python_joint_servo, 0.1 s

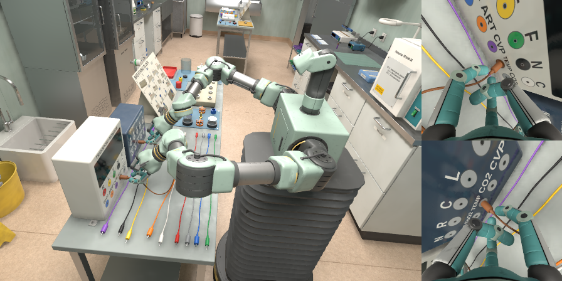R joints 104 30 -116 104 -149 72 72, 649 -146 923, 67 -1 -74, -74 3 -67, 23, tips 0 28 102, 13 8 146, -13 8 146. L joints 100 24 -112 103 -156 81 75, 648 102 923, 70 4 -71, 71 6 71, 24, tips 0 -29 103, 14 -8 146, -13 -8 146. Torso joints 308. Base. Camera 357 798 1614, 0 -82 -58, -100 -6 7
right.servo_j([1.812, 0.525, -2.027, 1.806, -2.595, 1.261, 1.254])
right.gripper.move(0.023)
right.move_thumb(0.000, 0.028, 0.102)
right.move_index(0.013, 0.008, 0.146)
right.move_middle(-0.013, 0.008, 0.146)
left.servo_j([1.750, 0.422, -1.955, 1.790, -2.722, 1.419, 1.302])
left.gripper.move(0.024)
left.move_thumb(0.000, -0.029, 0.103)
left.move_index(0.014, -0.008, 0.146)
left.move_middle(-0.013, -0.008, 0.146)
torso.move(0.308)
base.move(0.000, 0.000, 0.000)

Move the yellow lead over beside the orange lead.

right.servo_j([1.869, 0.525, -2.011, 1.840, -2.529, 1.429, 1.338])
right.move_thumb(0.000, 0.029, 0.102)
right.move_middle(-0.014, 0.008, 0.146)
left.servo_j([1.803, 0.451, -1.929, 1.835, -2.638, 1.551, 1.351])
left.move_index(0.013, -0.008, 0.146)
